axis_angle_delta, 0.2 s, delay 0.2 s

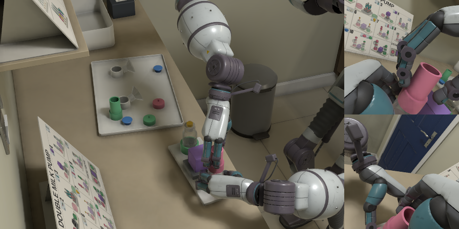R 719 157 148, 0 1 -100, 79 61 1, 44, tips 21 26 153, 34 90 154, 9 90 155. L 723 167 74, -28 -80 -53, -94 34 -1, 41, tips 21 -27 153, 34 -89 155, 8 -89 154. Base. Camera 1371 1058 1213, -38 -67 -64, -87 50 -1

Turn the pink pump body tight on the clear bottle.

right position: 0.2 0.1 0.0; rotation: 0.05 0.03 1.00 27.4; thumb: 0.0 0.0 0.0
left position: 0.0 0.0 0.0; rotation: -0.90 0.37 -0.23 0.1; gripper: 2.6; thumb: 0.2 -3.3 -1.0; index: -0.2 1.8 -0.4; middle: 0.0 1.7 -0.5
base: 0.0 0.0 0.0
